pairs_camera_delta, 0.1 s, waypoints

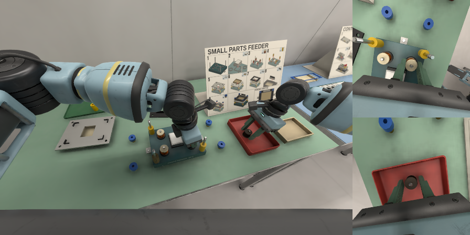R 305 63 518, -24 68 69, -25 -73 64, 40. L 58 82 445, 24 58 78, 26 73 -63, 29. Base. Head 0 49. Camera 1336, 0 -66 -75

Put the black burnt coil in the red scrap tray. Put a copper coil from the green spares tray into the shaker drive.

R: position x=-1 y=+1 z=+0 rotation rx=+0.0 ry=-0.1 rz=-0.4 | L: position x=+0 y=+5 z=+3 rotation rx=-0.4 ry=+0.0 rz=-0.1 grip=-29 | base forward=+0 left=+0 turn_left=+0.0 | head pan=+0.4 tilt=+0.1
